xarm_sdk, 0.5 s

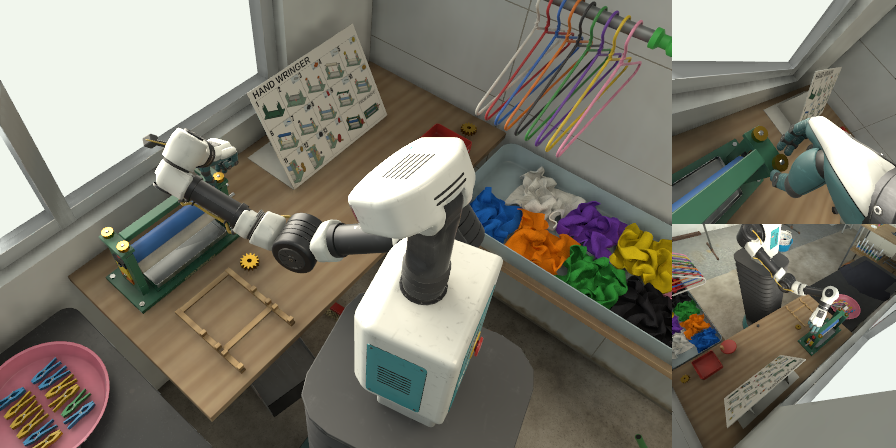R 613 -283 202, 0 -3 -100, 16 -99 3, 30, tips 15 24 124, 23 69 125, 6 69 125, -10 40 67, -21 39 60. Base. Camera -99 468 1255, 29 -55 -78, -89 -46 0
arm.set_servo_cartesian([612.9, -282.8, 202.3, 178.4, 0.1, 8.9])
arm.set_gripper_position(264)
arm.move_thumb(15.3, 24.1, 124.2)
arm.move_index(23.5, 69.0, 125.0)
arm.move_middle(6.1, 69.0, 124.9)
arm.move_ring(-9.8, 40.1, 66.5)
arm.move_little(-21.4, 39.1, 60.1)
base.move(0.0, 0.0, 0.0)

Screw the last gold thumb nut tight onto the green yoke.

arm.set_servo_cartesian([609.4, -280.2, 201.0, 180.1, -1.1, 60.5])
arm.set_gripper_position(260)
arm.move_thumb(15.0, 24.4, 124.2)
arm.move_index(23.9, 68.4, 125.4)
arm.move_middle(5.9, 69.1, 124.8)
arm.move_ring(-9.8, 40.1, 66.6)
arm.move_little(-21.1, 39.2, 60.4)
base.move(0.1, 0.0, 0.0)
